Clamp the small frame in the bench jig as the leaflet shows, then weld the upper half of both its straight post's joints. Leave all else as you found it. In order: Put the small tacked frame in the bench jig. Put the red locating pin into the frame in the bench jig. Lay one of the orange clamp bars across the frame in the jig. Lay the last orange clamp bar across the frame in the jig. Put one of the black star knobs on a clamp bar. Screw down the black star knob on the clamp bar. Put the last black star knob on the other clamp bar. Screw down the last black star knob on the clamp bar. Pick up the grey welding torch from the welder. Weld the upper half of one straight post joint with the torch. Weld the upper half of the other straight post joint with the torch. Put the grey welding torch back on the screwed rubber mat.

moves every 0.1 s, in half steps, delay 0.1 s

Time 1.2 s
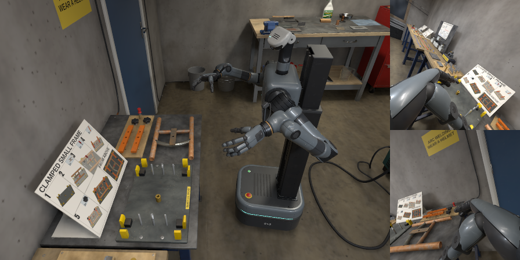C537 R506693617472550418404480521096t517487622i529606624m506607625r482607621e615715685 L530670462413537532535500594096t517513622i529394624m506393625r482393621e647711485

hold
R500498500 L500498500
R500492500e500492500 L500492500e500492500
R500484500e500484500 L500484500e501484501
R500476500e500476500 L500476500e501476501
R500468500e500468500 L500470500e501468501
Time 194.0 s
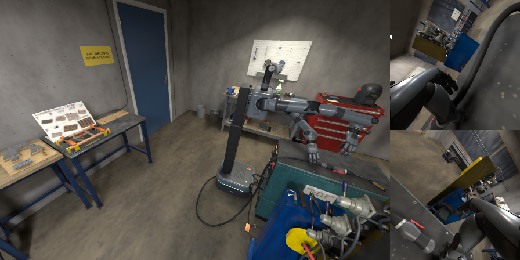C531 R770654455480597510454500411088t517495624i528599625m506599624r483599621e704589485 L743696471524590464544523587045t517484623i526423624m506422625r485422621e743639593

L500504500
hold
hold
Lt500497500i500502500m500503500r500503500
Lt500495500i500504500m500505500r500505500
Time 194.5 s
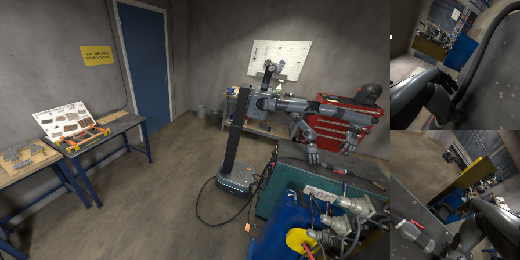C531 R770654455480597510454500411088t517495624i528599625m506599624r483599621e704589485 L743696471524590464544523587044t517483623i526423624m506423625r485423621e743639593

Li500504500m500505500r500505500
Lt500496500i500504500m500505500r500506500
Lt501496500i500504500m500505500r500506500
Li500504500m500505500r500506500
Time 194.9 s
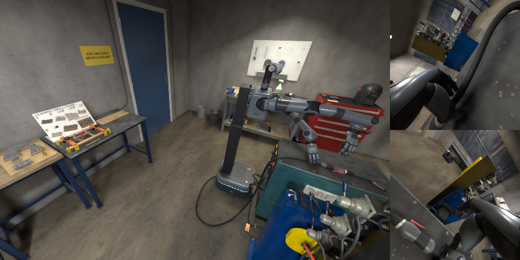C531 R770654455480597510454500411088t517495624i528599625m506599624r483599621e704589485 L743697471524590464544523587033t516479623i526428624m506430625r485430621e743640593

Lt500496500i500504500m500505500r501506500
Lt500496500i500504500m500505500r501506500
Lt500496500i500504500m500505500r501506500
Lt500496500i500504500m500506500r501506500
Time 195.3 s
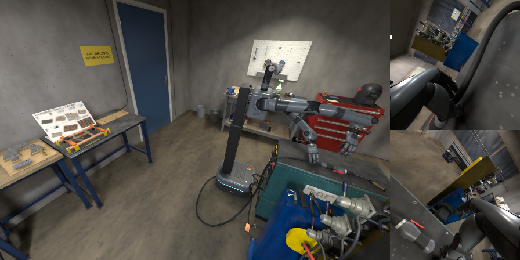C531 R770654454480597510454500411088t517495624i528599625m506599624r483599621e704589485 L743697470524590464544523587023t517474623i525434624m506436625r486438621e743640593

Lt500496500i500504500m500506499r501506500
Lt500496500i500504500m500506499r500504499
Lt500495500i500504500m500507499r500500499
R502500501 Lt500497500i500504500
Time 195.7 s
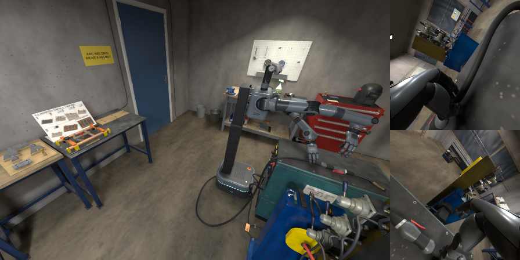C531 R770654454480597510454500411088t517495624i528599625m506599624r483599621e704589485 L742696470524590464544523587018t517472624i525437625m506439626r486442621e743640593

Lt500499500i500505500m500502499
Li499506500m500502498
Lt500496499i500503499m500504498
Lt502480495i499509497m500508497r500502500
Lt504465486i499517492m500512495r500504499
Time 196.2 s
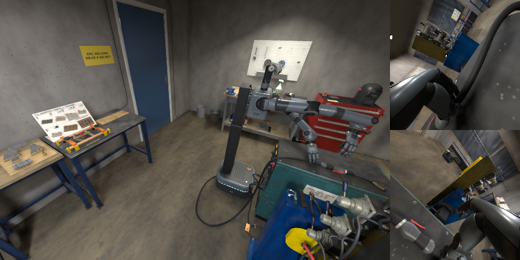C531 R770654455480597510454500411088t517495624i528599625m506599624r483599621e704589485 L742696470523590464544523587017t517473624i525439625m506440625r486441621e743639593

Lt506455478i498524489m500515493r500505498
L504502502t506457479r500505498
Lt505462483i498521491m500514494r500504499
Lt504466486i498519493m500513495r500503499
Lt503470489i499517494m500512496
Lt503475492i499514495m500511496r500502499
R500500500 L503502499t502479494i499512496m500510497
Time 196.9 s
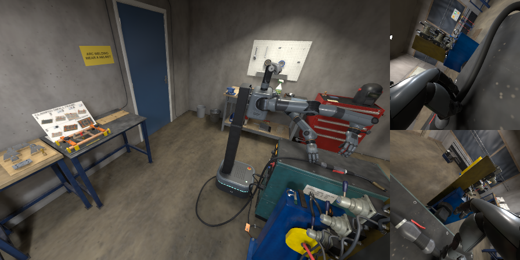C531 R770654455480597510454500411088t517495624i528599625m506599624r483599621e704589485 L742696471523590464544523587015t517471624i525439625m506440626r487443620e743639593

L503498499t501484496i499509497m500508497r500501500
L503492499t501489497i499506498m500507498r500499500
L502480501t501488497
R500500500 L504470502t501487497i499507498
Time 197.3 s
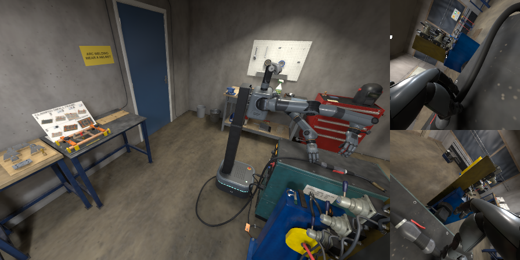C531 R770654454480597510454500411088t517495624i528599625m506599624r483599621e704589485 L742694470524590464544523587016t517473624i525439625m506440626r486443620e744638593

L502460501t501485496i499508497m500507497
L503454499t501484496i499509497
L503452499t501483496m500508497
L504452500t501482495i499510497
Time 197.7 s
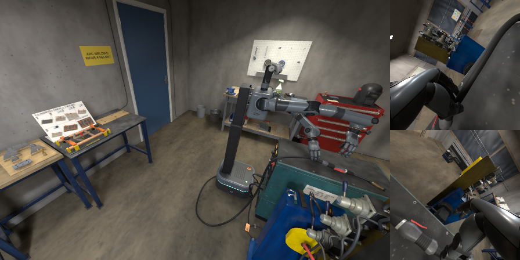C531 R770654454480597510454500411088t517495624i528599625m506599624r483599621e704589485 L742686470524590464544523587016t517473625i525439625m506441626r486442620e747633594

L504450502t501481495
L503448499t501480494i499511496
L503452499t501479494i499511496m500509496
L503458499t502477493i499512496r500501500
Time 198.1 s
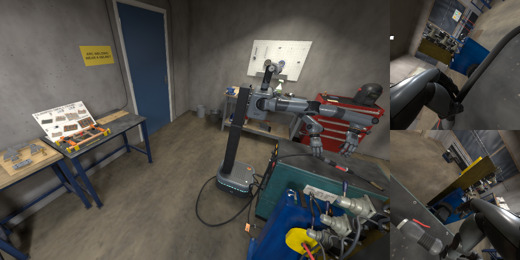C531 R770654454480597510454500411088t517495624i528599625m506599624r483599621e704589485 L742678471524591465544522587016t517472625i525440625m506441627r486442620e750628594

L502466501
L498474499t502475492i499513495m500510495
L497482501r500501500
Lt502473491i499514495
